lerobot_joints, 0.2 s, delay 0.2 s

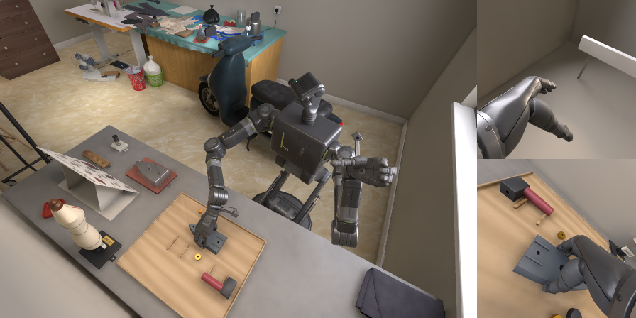R joints 72 20 -73 77 41 -66 46, 623 -48 23, 0 0 -100, 98 21 1, 79, tips 15 0 125, 21 96 127, 4 93 125, -12 93 122, -28 99 105. L joints 70 31 0 131 -3 -64 90, 412 311 663, 84 -32 44, 0 -81 -59, 96, tips 15 12 123, 21 -106 124, 4 -106 125, -13 -107 122, -28 -104 102. Torso joints 246. Base. Camera 896 348 1088, -51 -44 -74, -68 73 3
{"right_j1.pos": 72.1, "right_j2.pos": 20.0, "right_j3.pos": -72.9, "right_j4.pos": 77.3, "right_j5.pos": 41.5, "right_j6.pos": -65.9, "right_j7.pos": 46.1, "right_grip.pos": 83, "right_thumb_x.pos": 14.8, "right_thumb_y.pos": 0.5, "right_thumb_z.pos": 125.1, "right_index_x.pos": 20.8, "right_index_y.pos": 96.3, "right_index_z.pos": 126.9, "right_middle_x.pos": 4.1, "right_middle_y.pos": 93.2, "right_middle_z.pos": 125.3, "right_ring_x.pos": -12.1, "right_ring_y.pos": 93.0, "right_ring_z.pos": 121.8, "right_little_x.pos": -27.6, "right_little_y.pos": 99.4, "right_little_z.pos": 104.9, "left_j1.pos": 69.8, "left_j2.pos": 31.2, "left_j3.pos": -0.3, "left_j4.pos": 131.5, "left_j5.pos": -2.8, "left_j6.pos": -64.2, "left_j7.pos": 90.5, "left_grip.pos": 100, "left_thumb_x.pos": 15.0, "left_thumb_y.pos": 12.0, "left_thumb_z.pos": 123.1, "left_index_x.pos": 21.1, "left_index_y.pos": -105.7, "left_index_z.pos": 124.2, "left_middle_x.pos": 4.0, "left_middle_y.pos": -106.2, "left_middle_z.pos": 125.3, "left_ring_x.pos": -12.6, "left_ring_y.pos": -106.9, "left_ring_z.pos": 121.5, "left_little_x.pos": -28.1, "left_little_y.pos": -104.4, "left_little_z.pos": 102.2, "t1.pos": 245.7, "forward.pos": 0.0, "left.pos": 0.0, "turn_left.pos": 0.0}

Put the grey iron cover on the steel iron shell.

{"right_j1.pos": 76.3, "right_j2.pos": 23.6, "right_j3.pos": -71.6, "right_j4.pos": 81.6, "right_j5.pos": 46.1, "right_j6.pos": -70.0, "right_j7.pos": 44.7, "right_grip.pos": 67, "right_thumb_x.pos": 17.6, "right_thumb_y.pos": 38.5, "right_thumb_z.pos": 122.1, "right_index_x.pos": 19.9, "right_index_y.pos": 79.6, "right_index_z.pos": 128.7, "right_middle_x.pos": 4.3, "right_middle_y.pos": 81.9, "right_middle_z.pos": 124.4, "right_ring_x.pos": -12.2, "right_ring_y.pos": 93.4, "right_ring_z.pos": 121.8, "right_little_x.pos": -27.7, "right_little_y.pos": 93.3, "right_little_z.pos": 107.3, "left_j1.pos": 69.8, "left_j2.pos": 31.2, "left_j3.pos": -0.3, "left_j4.pos": 131.6, "left_j5.pos": -2.8, "left_j6.pos": -64.2, "left_j7.pos": 90.5, "left_grip.pos": 100, "left_thumb_x.pos": 15.0, "left_thumb_y.pos": 11.9, "left_thumb_z.pos": 123.1, "left_index_x.pos": 21.1, "left_index_y.pos": -105.6, "left_index_z.pos": 124.2, "left_middle_x.pos": 4.0, "left_middle_y.pos": -106.2, "left_middle_z.pos": 125.3, "left_ring_x.pos": -12.6, "left_ring_y.pos": -106.9, "left_ring_z.pos": 121.5, "left_little_x.pos": -28.1, "left_little_y.pos": -104.4, "left_little_z.pos": 102.2, "t1.pos": 246.1, "forward.pos": -0.1, "left.pos": 0.1, "turn_left.pos": 0.0}
